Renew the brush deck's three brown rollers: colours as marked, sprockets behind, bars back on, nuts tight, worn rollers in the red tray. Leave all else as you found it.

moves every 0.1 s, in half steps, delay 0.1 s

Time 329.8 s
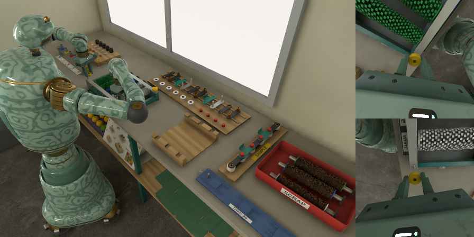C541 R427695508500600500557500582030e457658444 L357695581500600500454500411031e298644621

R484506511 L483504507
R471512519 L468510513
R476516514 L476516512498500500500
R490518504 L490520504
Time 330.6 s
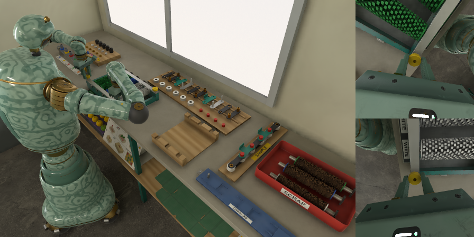C541 R423700511500600501557499582030e456663448 L353701583500600500454500411031e292647621

hold
hold
R500502498498550500500 L498504500500550500500
R500502498498600500500 L498506500500600500500
R500502498498616500500 L498506500500616498500e500478500
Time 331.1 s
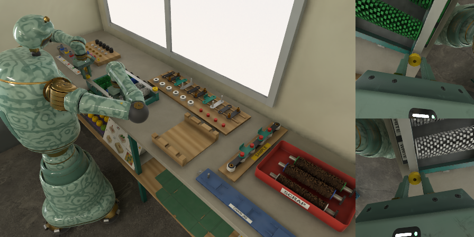C541 R423700511500600501582499557030e457660448 L353701583500600500425500434031e292645621

R500502498498618500500 L498506500500618498500
R500502498498618500500 L498506500500618498500
R500502498496620501500 L500506502500618500500
R500502498496620503500 L500506502500618498500
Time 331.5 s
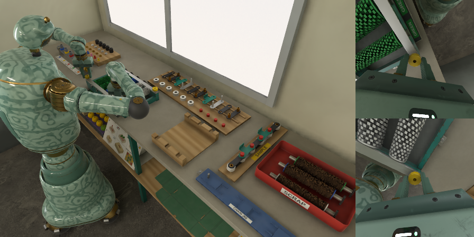C541 R423700511501600501596500471030e458653448 L353701583500600500401500517031e292641621

R500502498498618502500 L500506502500618498500e500480498
R500502498498620500500 L500506502500620498500
R500502498498618500500 L500506502500620498500
R498502498498618502500 L500506502500618498500
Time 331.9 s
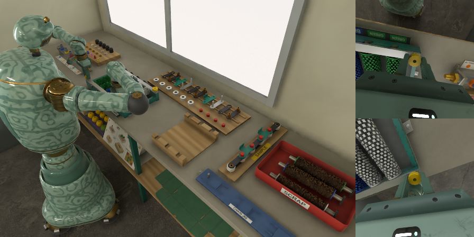C541 R423700511500600501537501407030e458648447 L353701583500600500451500587031e292637621

R498502498498618502500 L500506500498618498500
R500502498498618502500 L500506500498618498500e500482498
R500502498498618502500 L500506500498618498500
R500502498498616500500 L500506500500618498500
